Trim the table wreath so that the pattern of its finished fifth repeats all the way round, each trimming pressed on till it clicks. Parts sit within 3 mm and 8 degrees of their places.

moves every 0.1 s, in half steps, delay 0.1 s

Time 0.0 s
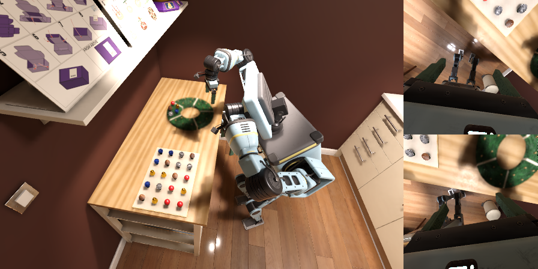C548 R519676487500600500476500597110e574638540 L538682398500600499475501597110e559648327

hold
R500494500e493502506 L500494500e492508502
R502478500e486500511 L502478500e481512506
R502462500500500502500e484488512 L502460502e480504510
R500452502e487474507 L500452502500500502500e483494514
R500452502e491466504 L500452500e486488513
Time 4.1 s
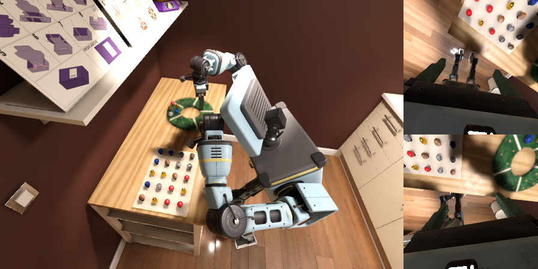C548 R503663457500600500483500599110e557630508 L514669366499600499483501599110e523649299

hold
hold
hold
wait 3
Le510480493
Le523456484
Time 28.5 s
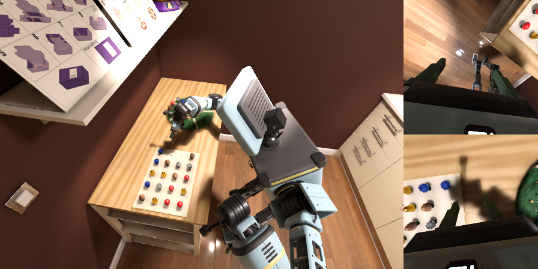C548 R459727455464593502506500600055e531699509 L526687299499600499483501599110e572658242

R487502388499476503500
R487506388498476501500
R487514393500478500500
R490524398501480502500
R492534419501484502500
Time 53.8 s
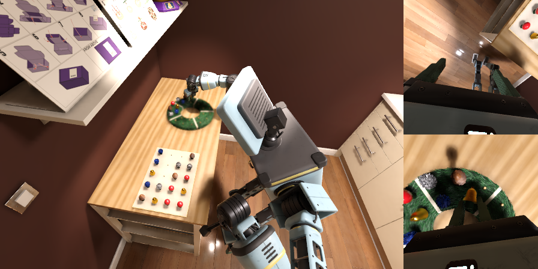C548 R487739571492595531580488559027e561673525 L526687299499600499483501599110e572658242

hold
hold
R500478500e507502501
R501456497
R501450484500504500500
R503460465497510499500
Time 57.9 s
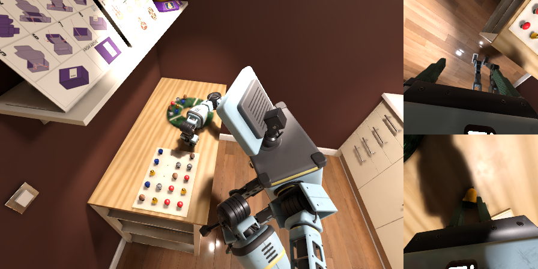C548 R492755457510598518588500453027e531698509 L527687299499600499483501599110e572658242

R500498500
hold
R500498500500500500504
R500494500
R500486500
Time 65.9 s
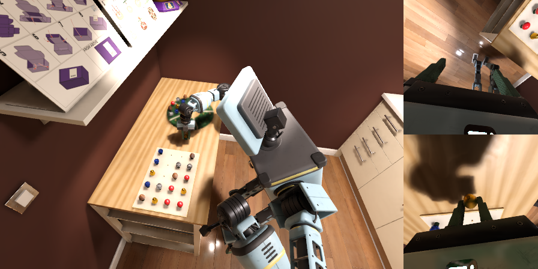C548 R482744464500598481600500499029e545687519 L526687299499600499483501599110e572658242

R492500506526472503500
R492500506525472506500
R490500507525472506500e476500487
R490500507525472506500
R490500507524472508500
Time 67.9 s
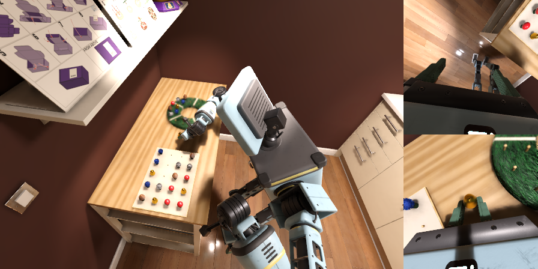C548 R472747471443574536553500585029e541691517 L527687299499600499483501599110e572658242

hold
R500502500
hold
hold
R500506500501500497500
R499514498503500496500
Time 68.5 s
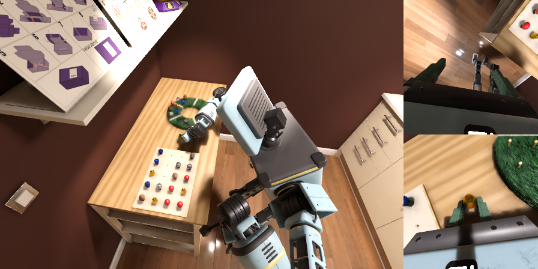C548 R472750471441572535551500586029e541693517 L527687299499600499483501599110e572658242

R499518498504500498500
R500514500
R501508502
R500504500
hold
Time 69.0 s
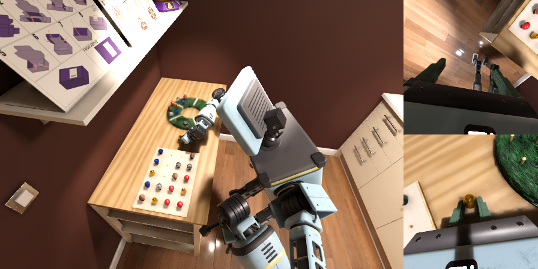C548 R472754471442573536551498586029e540694516 L526687299499600499483501599110e572658242

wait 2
R500502500
R500504500
hold
R500502500500500500527
hold
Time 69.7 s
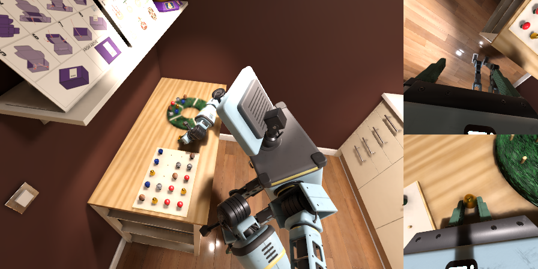C548 R472754471441572537551498586029e540695516 L527687299499600499483501599110e572658242

R500502500
hold
hold
R500494500
R500486500
R500470500
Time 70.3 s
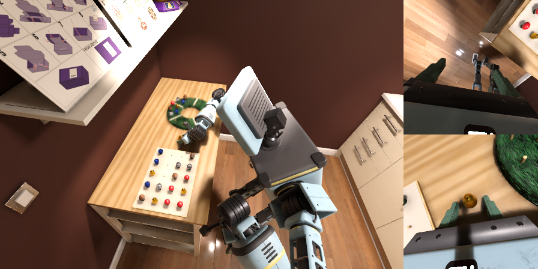C548 R472754471442572536551498586056e540695516 L526687299499600499483501599110e572658242

R500460500498500496500
R500464500492502488500
R500476500485504478500
R500490500482504473500
R502498499482504473500
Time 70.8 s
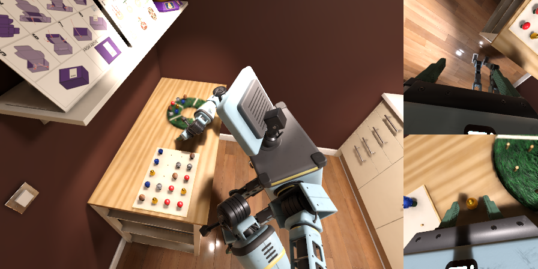C548 R472746471448579533552499585056e541691517 L527687299499600499483501599110e572658242

R502500499481504474500
R500500500481504476500
R500500500487502482500
R499500498491502487500
hold
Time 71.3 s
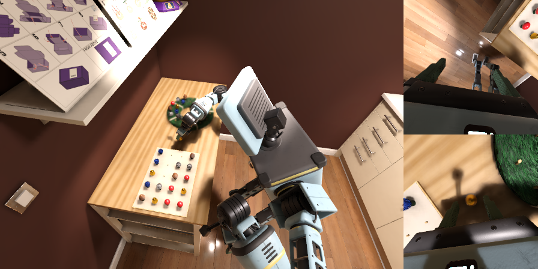C548 R472746471469593521555500584056e540689517 L526687299499600499483501599110e572658242

hold
hold
R498512501
R495524503
R495530503e497500499
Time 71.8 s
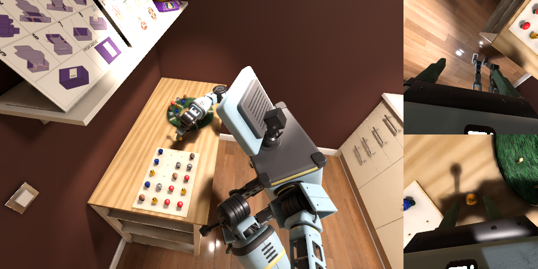C548 R472747471472594519556500583056e539689516 L527687299499600499483501599110e572658242

R496530502
R498522501
R500516500500500500460
R500508500500500500460
R500504500500500500460
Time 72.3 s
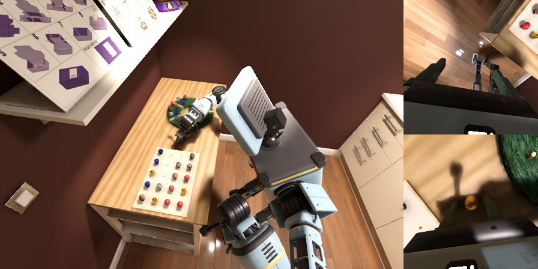C548 R471753471472594519556500583052e539690516 L526687299499600499483501599110e572658242

R500502500500500500462
hold
hold
R502498499
R503476501
R501448502
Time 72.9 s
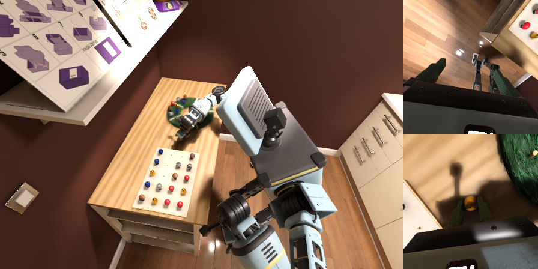C548 R471753471472594519556500583030e539690516 L526687299499600499483501599110e572658242

R502422508
R503408516500502500500
R506412535500504500500
R509430554499506498500
R513458576499508498500
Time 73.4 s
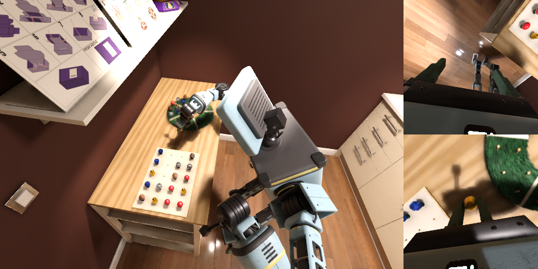C548 R472732476472594520557500582030e542684518 L526687299499600499483501599110e572658242

R515480593500510500500
R517496603500510500500
R517500607500510500500
R518502609500512500500
R518502609500512500500
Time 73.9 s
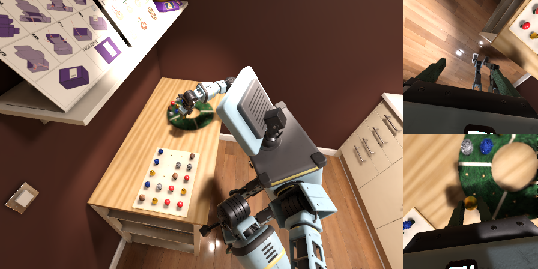C548 R476728503474594522564500577030e558677524 L527687299499600499483501599110e572658242

R518500609500512500500
R518500609500510500500e540484505
R518502609501510502500e530492503
R516500610501512502500e528494502
R516500610500512500500e516496501
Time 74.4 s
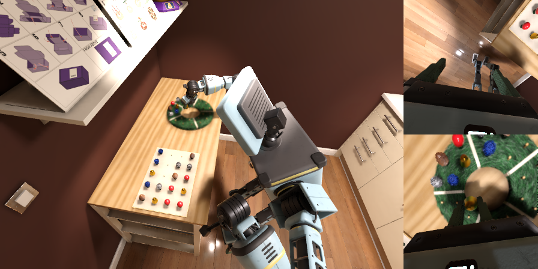C548 R481728533476594525572500569030e570672526 L526687299499600499483501599110e572658242

R517502607500510500500
R518502609500510500500
R519506607500512500500
R515520589501510502500
R509534569503508501500
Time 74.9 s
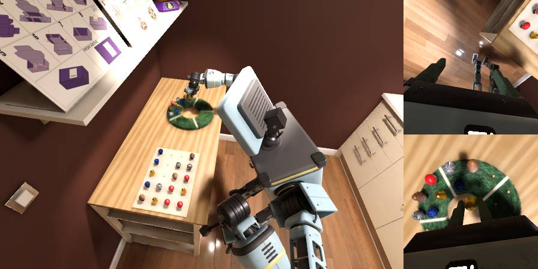C548 R486729562479594526579500562030e571671526 L527687299499600499483501599110e572658242

R505544542
R503544519
R501526506
hold
hold
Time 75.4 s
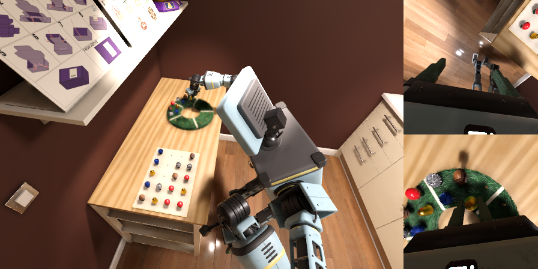C548 R487738570480594528580500560030e568673526 L526687299499600499483501599110e572658242

hold
R499512498
R501524497502500499500
R502528499
R500524500
R500522500
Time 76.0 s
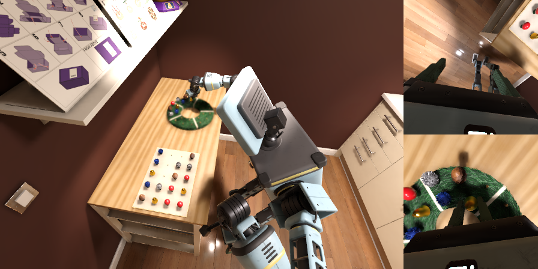C548 R487742570480594529580499560030e568673526 L526687299499600499483501599110e572658242

R500522500
R498520501
R498518501
R498518501499500498500
hold
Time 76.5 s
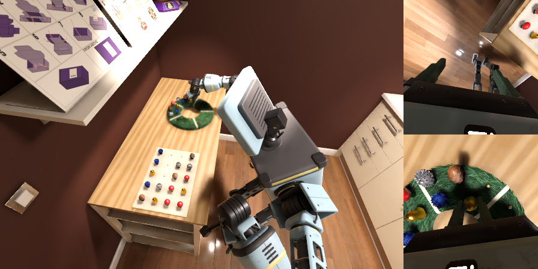C548 R487746570479593529580499560030e567674526 L527687298499600499483501599110e572658242

R500506500
R501496497
R501494497
hold
hold
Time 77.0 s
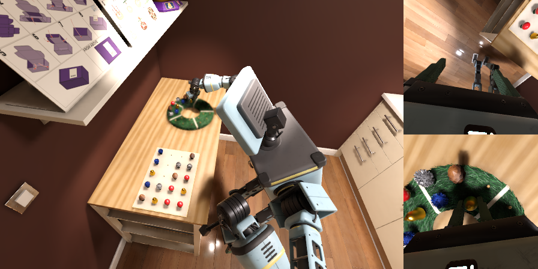C548 R487746570480594528580499560030e567674526 L526687299499600499483501599110e572658242

hold
R501494497500500500513
hold
hold
hold
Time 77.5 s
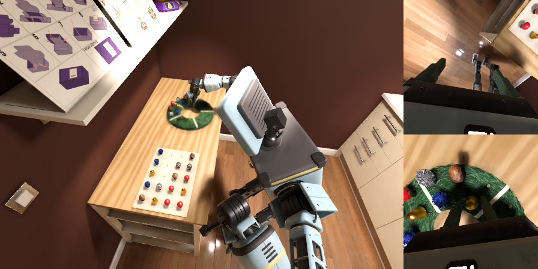C548 R487745569480594529580499560043e567674526 L527687299499600499483501599110e572658242

hold
hold
R500496500
R500476500
R500452500500500500513
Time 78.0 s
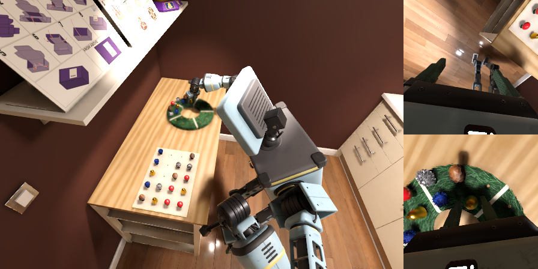C548 R487744569480594528580499560043e567674526 L526687299499600499483501599110e572658242

R501438488500498500500e519496502
R500438473500494500500
R499452449500488500500
R500470422499482498500
R500486404499476498500
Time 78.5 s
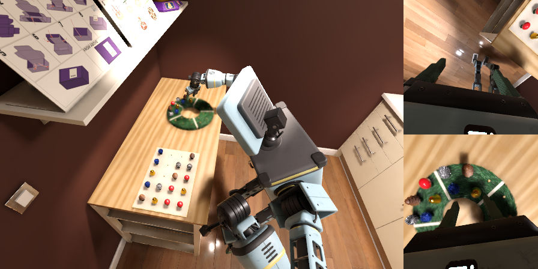C548 R487730561478594527576499565056e572672526 L526687299499600499483501599110e572658242

R499496394500474500500
R500500391500474500500e520494499
R499502389500474500500e513500500
R497502390498474501500e504502500
R498500392497474499500e496500500
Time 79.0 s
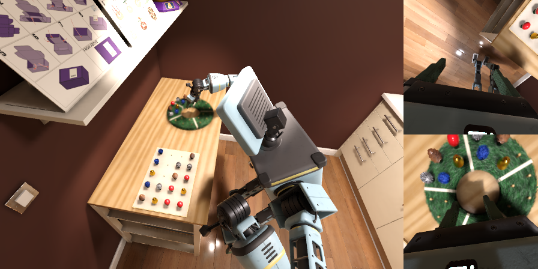C548 R487729533472594522559498581056e578669526 L527687299499600499483501599110e572658242

R500500391499474498500e494504501
R499500389500474500500
R499500389500474500500
R499500389497474499500
R498500392497474499500
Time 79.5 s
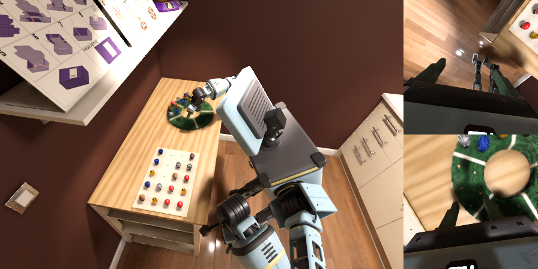C548 R487729503469594514538499593056e575670526 L527687299499600499483501599110e572658242

R498500392500474500500
R497500390500474500500
R499500389500474500500
R500500391500474500500
R500498391500474500500
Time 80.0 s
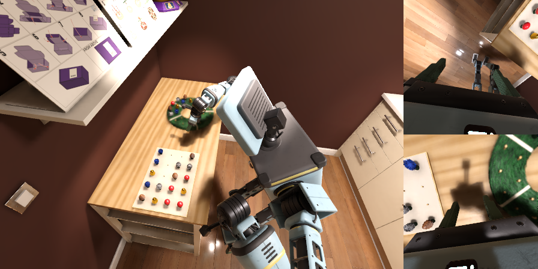C548 R486729473466594506514499599056e561676525 L526687299499600499483501599110e572658242

R500500391500474500500e415532473
R498500392500474500500
R497498390500474500500
R499500389499474498500
R499500389500474500500
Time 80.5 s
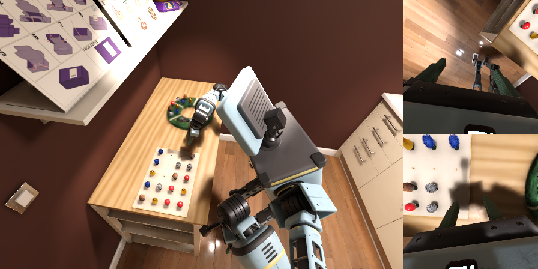C548 R486729443466594497490499600056e538685516 L526687299499600499483501599110e572658242

R500500391500474500500
R500500391500474500500e420518428
R498500392498474501500
R500502391498474501500
R501508393500474500500
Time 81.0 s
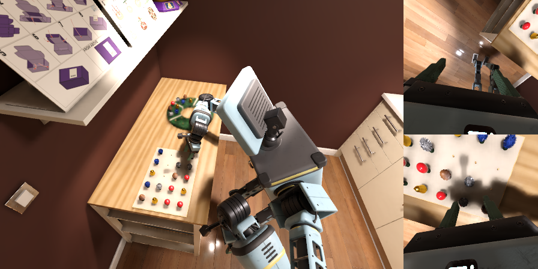C548 R486729413468594489466500594056e515691497 L526687299499600499483501599110e572658242

R499516398500476500500
R500524409500478500500
R500532436500486500500
R500534464498492501500
R500522487498496501500
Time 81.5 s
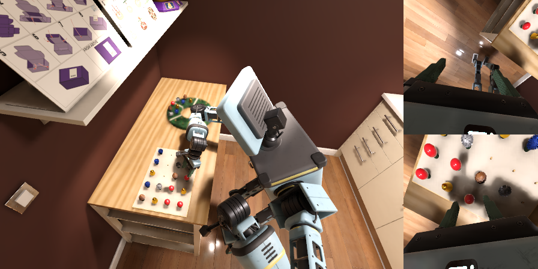C548 R486735390471594484450500587056e503696476 L526687299499600499483501599110e572658242

hold
R500500500
hold
R500502500
R500516500
R500534500
R502546499
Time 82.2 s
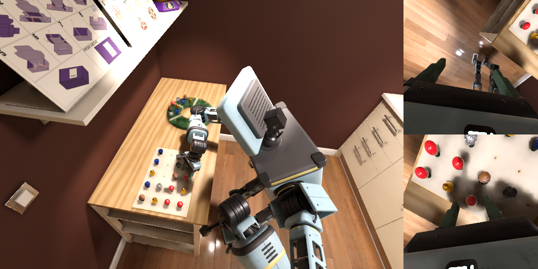C548 R486738389470594483449500586056e503699475 L526687299499600499483501599110e572658242

R500550500
R500538500
R500524500500500500460
R500512500500500500460
R500506500500500500460
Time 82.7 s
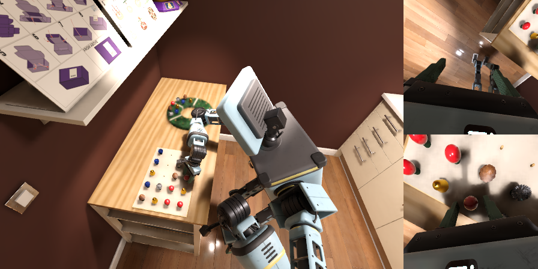C548 R487749389471594483449500586055e505704475 L526687299499600499483501599110e572658242

R500502500500500500460
hold
hold
R500496500
R500474500
R500446500
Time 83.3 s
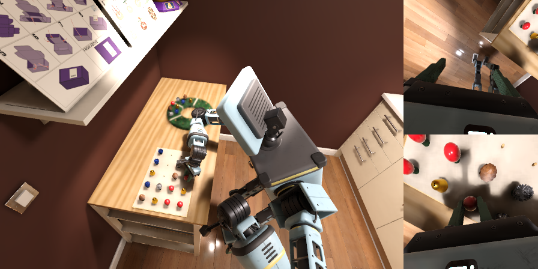C548 R487749389471594483449500586029e505704475 L526687299499600499483501599110e572658242

R500422509500502500500
R503412523500506500500
R502422546500510500500
R503444565500514500500
R501470589499520498500
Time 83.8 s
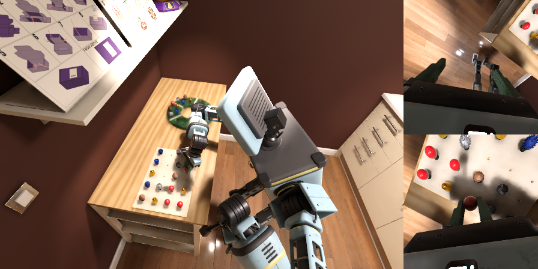C548 R487730394470594484453500588029e504694478 L526687299499600499483501599110e572658242

R502488604499524498500
R502498613500526500500
R503502615500526500500
R504502616502526499500
R504502616502528499500
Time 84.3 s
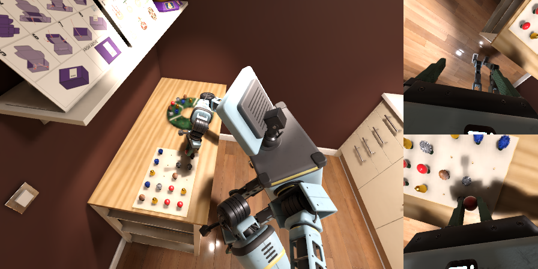C548 R487726422467594490472501596029e519690501 L526687299499600499483501599110e572658242

R505500614500528500500
R505500614500526500500
R503500615500526500500
R503500615500526500500
R502500613500526500500
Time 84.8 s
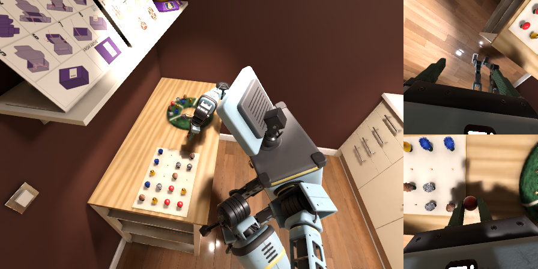C548 R488726453466594499497500600029e546682520 L527687299499600499483501599110e572658242

R502502613500526500500
R503502615499528498500e581466516
R505502615499528498500e577476511
R503500615500526500500e568480507
R503500615500526500500
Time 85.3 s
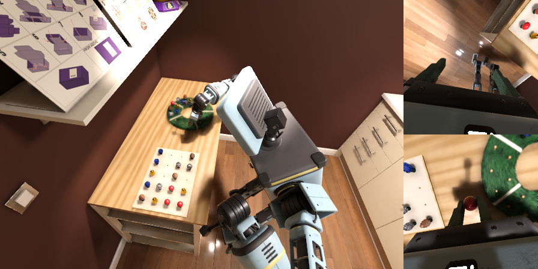C548 R489726484467594507522500598029e569672526 L526687299499600499483501599110e572658242

R503502615500526500500
R502500613500526500500
R505500614500526500500
R505500614502526499500
R503502615502526499500e511500499
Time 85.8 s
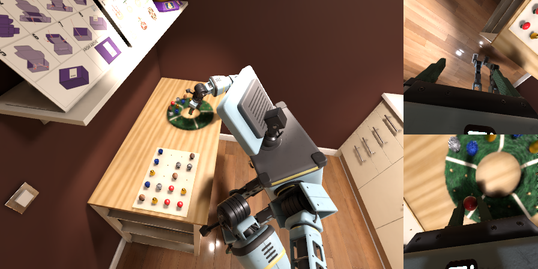C548 R490726516470594515545501589029e581667526 L526687299499600499483501599110e572657242

R503500615501528502500e504506500
R502500613501528502500
R504500612500526500500
R504502612502526499500
R503500615502526499500
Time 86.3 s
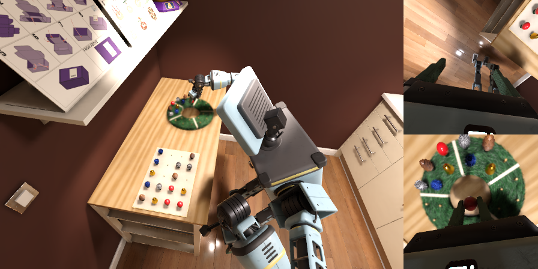C548 R490726546474594522566501576029e581668526 L527687299499600499483501599110e572658242

R500500614500526500500
R503504610500526500500
R502520595502522499500
R500534573503516501500
R499544543503510501500
